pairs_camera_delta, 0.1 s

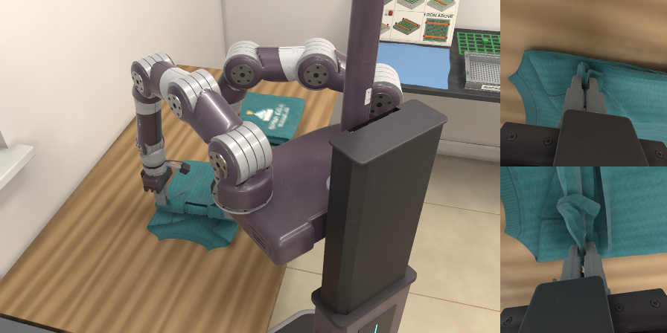R -59 137 1451, 3 77 64, 28 -62 73, 8. L -267 102 1505, 4 76 65, 29 -63 72, 7. Base. Camera 1090, -4 -76 -65

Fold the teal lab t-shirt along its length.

R: position x=-1 y=-1 z=-1 rotation rx=+0.5 ry=+0.0 rz=+0.0 grip=+38 | L: position x=+0 y=-1 z=-1 rotation rx=-0.1 ry=-0.1 rz=+0.1 grip=+34 | base forward=+0 left=+0 turn_left=+0.0
